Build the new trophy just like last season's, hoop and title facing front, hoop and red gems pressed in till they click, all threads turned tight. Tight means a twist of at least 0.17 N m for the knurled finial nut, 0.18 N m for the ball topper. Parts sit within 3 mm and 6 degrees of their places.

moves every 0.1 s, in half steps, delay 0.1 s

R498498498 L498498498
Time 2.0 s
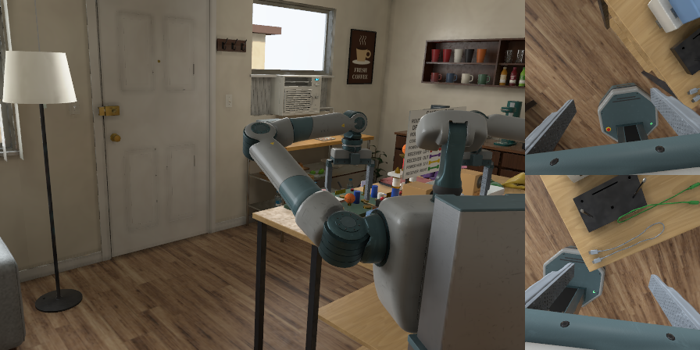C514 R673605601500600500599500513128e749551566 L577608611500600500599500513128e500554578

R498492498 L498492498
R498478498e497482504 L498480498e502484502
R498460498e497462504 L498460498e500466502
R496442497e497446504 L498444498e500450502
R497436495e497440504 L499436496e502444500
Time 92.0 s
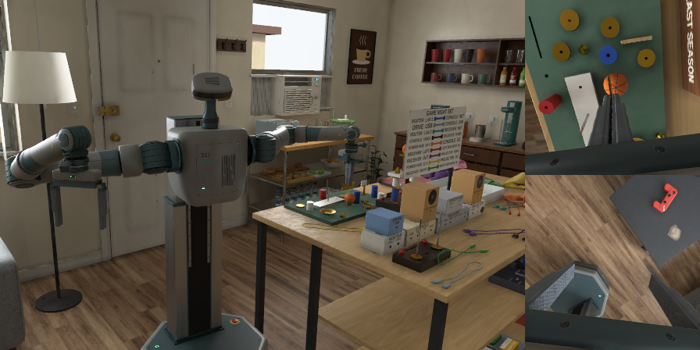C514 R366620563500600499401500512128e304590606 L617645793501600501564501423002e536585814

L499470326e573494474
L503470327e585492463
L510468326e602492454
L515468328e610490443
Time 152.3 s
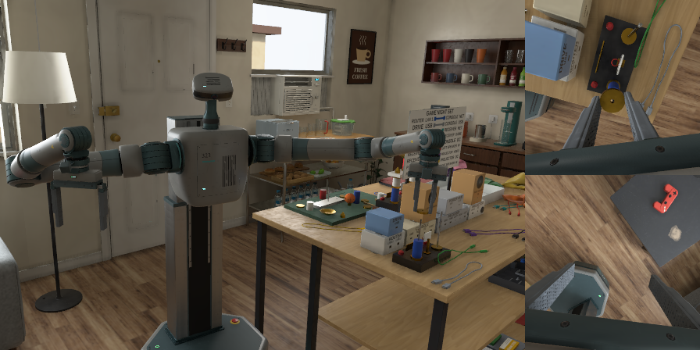C514 R367621562500600500401500512128e304589607 L651624629500600500591500458040e612580701

L483514472
L483520472
L488522481
L494526491
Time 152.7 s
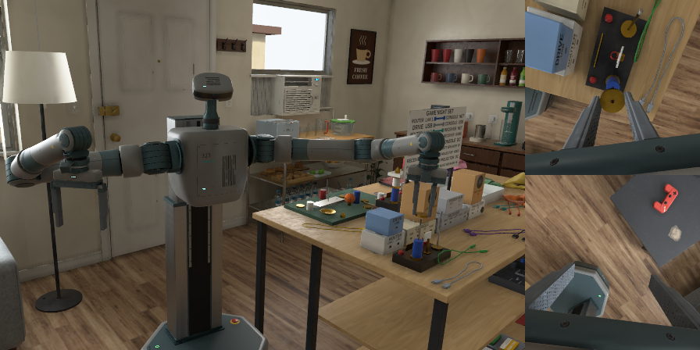C514 R367621562500600500401500512128e304589607 L649626625500600500590500457040e611581698

R500498502 L498528500
L500530502500506500500
L500526502500538500500
L500522502500570500500
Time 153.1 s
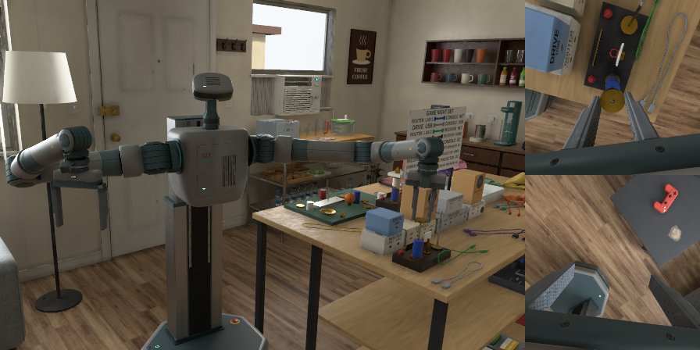C514 R367621562500600500401500512128e304589607 L648631624500600500590500456040e611583698

L498522502498566500500
L498526502
L500540502
L500556502500506500500
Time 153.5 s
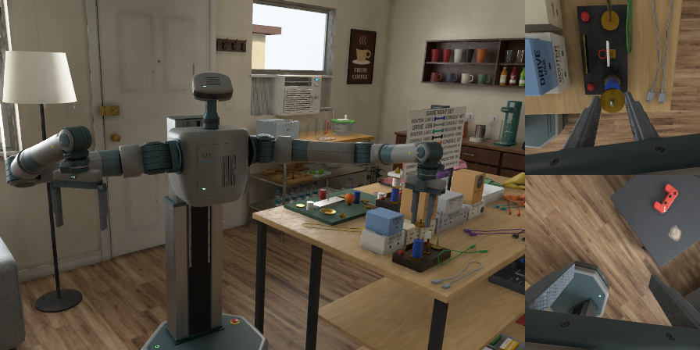C514 R367621562500600500401500512128e304589606 L648635624500600499572500431040e611585699

L500566502
L500564502
L500550502
L500534502
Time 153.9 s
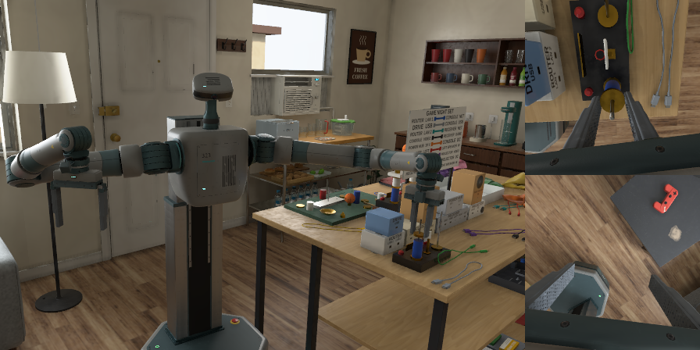C514 R367621562500600500401500512128e304589606 L648644624500600500571500429040e611589700

L498520502
hold
hold
hold
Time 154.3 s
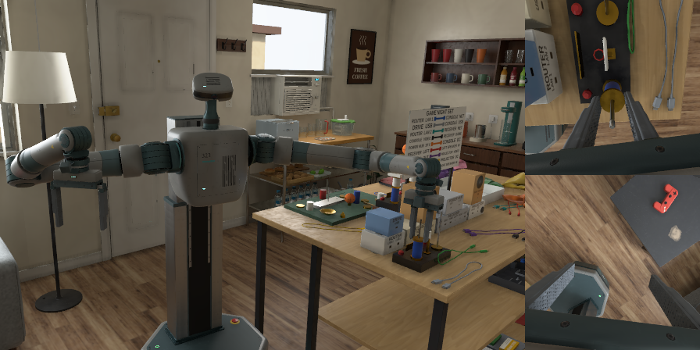C514 R367621562500600500401500512128e304589606 L648649624500600500571500429040e611591700

hold
L500500502500500500516
hold
hold
hold
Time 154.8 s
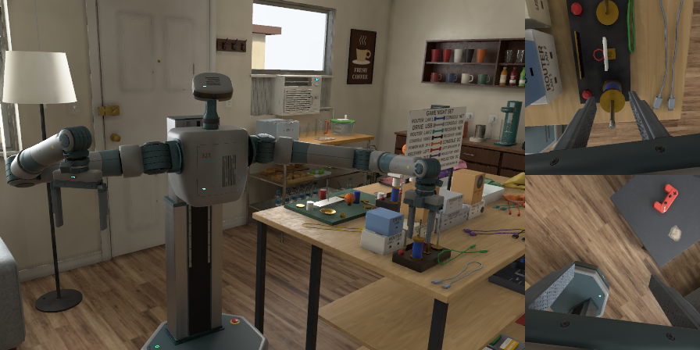C514 R367621562500600500401500512128e304589606 L648649624500600500571500429056e611591700

L500496502
L500486502
L500472502
L497448504
L496422507
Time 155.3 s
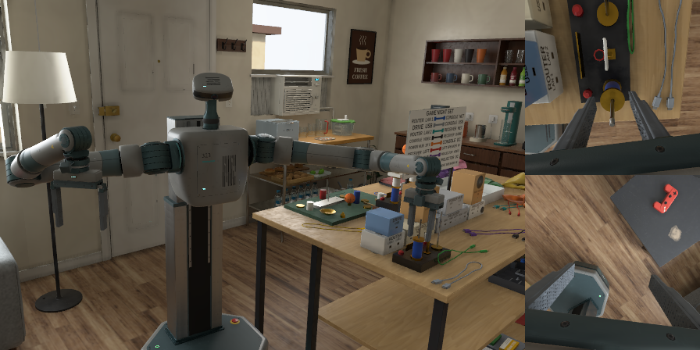C514 R367621562500600500401500512128e304589606 L648647624500600500571500429056e611590700

L490394520500504500500
L481374535500510500500
L470368557500520500500e503438546
L462374574500528500492e500430567
